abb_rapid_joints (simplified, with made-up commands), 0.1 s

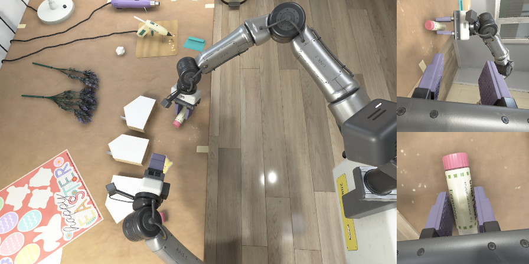R joints -55 131 39 87 -46 53 -50, 594 -341 782, 18 37 -91, 90 -44 0, 31. L joints 73 4 -38 66 -78 70 -153, 632 -89 939, -3 -97 -26, -32 -23 92, 50. Torso joints 130. Camera 444 143 1676, 9 -41 -91, -100 -5 -8
T_ROB_R: MoveAbsJ [-54.6,131.0,38.9,87.4,-45.5,52.6,-49.7], v10, fine, tool0;
T_ROB_R: g_MoveTo 31.1;
T_ROB_L: MoveAbsJ [73.0,4.0,-38.1,65.6,-78.5,69.5,-152.9], v10, fine, tool0;
T_ROB_L: g_MoveTo 49.6;
Set_torso [129.5];

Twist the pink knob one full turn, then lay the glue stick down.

T_ROB_R: MoveAbsJ [-54.6,131.0,39.0,87.3,-45.5,52.7,-49.8], v10, fine, tool0;
T_ROB_R: g_MoveTo 23.6;
